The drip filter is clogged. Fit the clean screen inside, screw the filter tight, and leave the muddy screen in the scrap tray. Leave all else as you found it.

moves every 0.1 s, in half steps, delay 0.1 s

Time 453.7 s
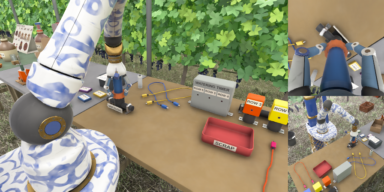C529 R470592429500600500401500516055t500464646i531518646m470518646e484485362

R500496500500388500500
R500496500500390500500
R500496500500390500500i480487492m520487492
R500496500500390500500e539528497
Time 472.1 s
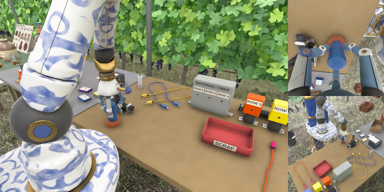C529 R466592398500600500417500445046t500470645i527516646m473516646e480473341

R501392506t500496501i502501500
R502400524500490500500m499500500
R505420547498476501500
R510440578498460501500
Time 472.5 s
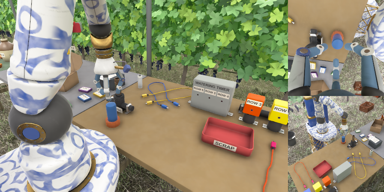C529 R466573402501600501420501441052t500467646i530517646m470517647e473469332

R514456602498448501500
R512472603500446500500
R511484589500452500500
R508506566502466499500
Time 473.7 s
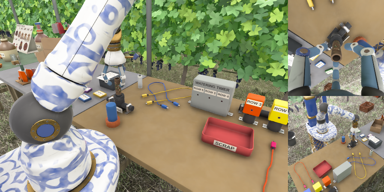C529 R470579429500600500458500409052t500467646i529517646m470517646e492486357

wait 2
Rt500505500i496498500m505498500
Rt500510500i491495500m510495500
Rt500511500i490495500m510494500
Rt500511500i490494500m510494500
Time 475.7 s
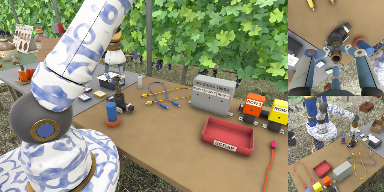C529 R470577429500600500458500409020t500483645i516508646m484508646e492485356

R504458495499502498500
R516450492499506498500
R539460479498516501500
R566480467498526501500
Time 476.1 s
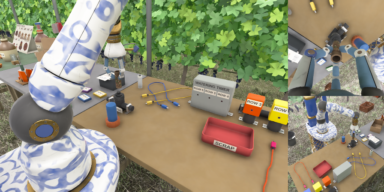C529 R473568428501600500455500411020t500483645i516509646m484508646e490482351

R591494454500538500500e514486445
R606498443500544500500
R615500439500546500500
R616500440499546498500
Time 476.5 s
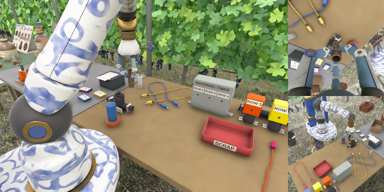C529 R493567417500600500432500427020t500483645i516508646m484508646e492479338

R616500440499548498500
R616498440500548500500
R614498441500546500500
R616500440499546498500
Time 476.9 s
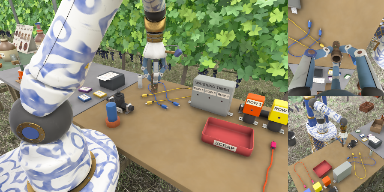C529 R521566403499600501409500459019t500483645i516508646m484508646e495479330

R616500440499548498500i475488484
R616500440499548498500
R616500440499546498500
R614500441499546498500e538530486
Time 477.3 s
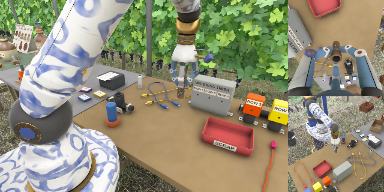C529 R543567391500600500401500489019t500483645i516509646m484508646e500482326

R614500441499546498500
R614508441499546498500
R603526447499542498500
R589548455499536498500
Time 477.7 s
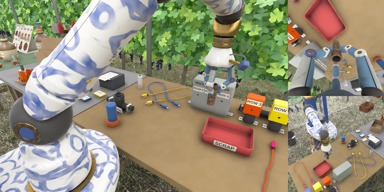C529 R567568378500600500403500523019t500483645i516509646m484508646e510491324

R563568469499526498500
R534576484499514498500
R514562497
R503540501502502499500
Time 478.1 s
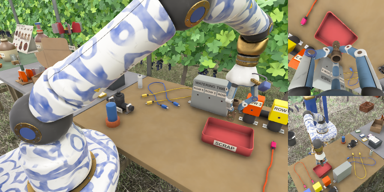C529 R579583372500600499408500539019t500483645i516509646m484508646e517499325

R498518501
hold
hold
hold
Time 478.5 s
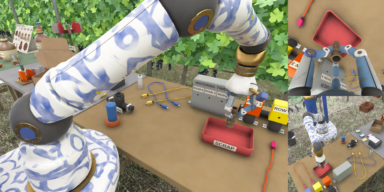C529 R579586372500600500408500540019t500483645i516509646m484508646e517500325

hold
R500510500
R500522500
R500536500
R500546500
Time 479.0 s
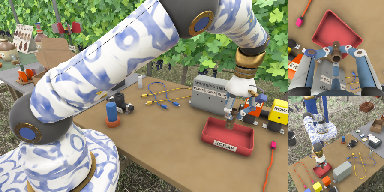C529 R579590372500600500408500539019t500483645i516509646m484508646e518501325

R500544500
R500532500t500517491m525489484
R500520500
R500514500
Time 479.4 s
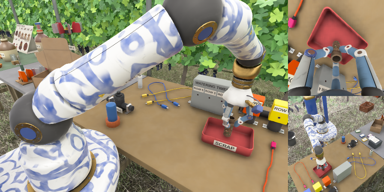C529 R579597372500600500408500539019t500483645i516509646m484509646e520504325

hold
hold
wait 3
Rt500509496i487493493m513494493
R500500500500498500500t500501500i499500500m501500500
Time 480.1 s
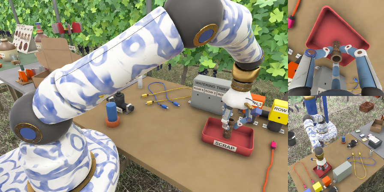C529 R579599372500600500408500539020t500483645i516509646m484509646e520505325

R500498500t500499500i501500500m499500500
R500496500500498500500t500498500i501500500m499500500
R500486500t500498499i501501499m499501499
R500470500t500498499i502501499m498501499e494492494
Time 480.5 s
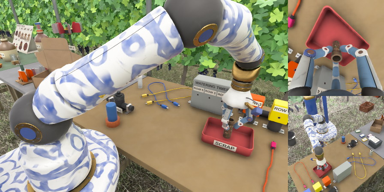C529 R579596372500600500408500538025t500480645i518510646m482510646e520504325

R500442500t500491500i508505500m492505500e487482493
R499422503t500490502m492505501e483472498
R488422516500498500500e478468505
R476438531502494499500t500496501e480472509
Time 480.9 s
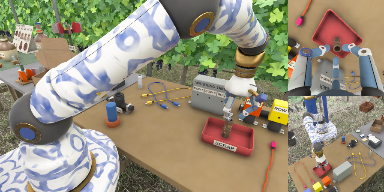C529 R578583373500600500407500538042t500471646i525514646m475514646e516499325

R455464556502486499500t500498500
R438484579504480498500
R426496594506476499500
R419500602506474499500
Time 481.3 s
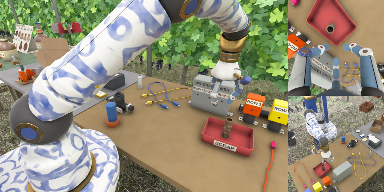C529 R564578392501600504403501522045t500469647i526515646m474515647e512494329

R419500602505474497500
R419500602505474497500
R419498602508474498500
R419498602508474498500e492506545
